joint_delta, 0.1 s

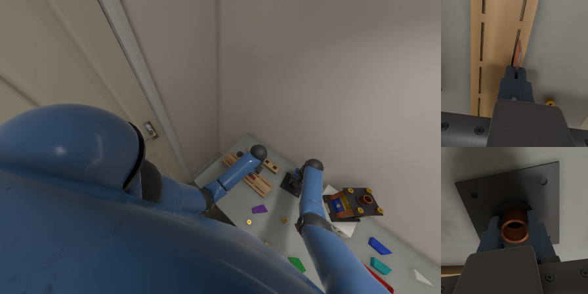R joints -3 29 51 0 -80 9, 593 -188 28, 0 0 -100, -11 -99 0, 33. L joints -21 11 93 0 -104 -84, 474 65 110, 0 0 -100, -97 25 0, 2. Torso joints 777. Base. Camera 92 36 891, 48 28 -83, 51 -86 0

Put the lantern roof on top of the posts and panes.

R500494528500478500467 L500506496500497520498 B500500500
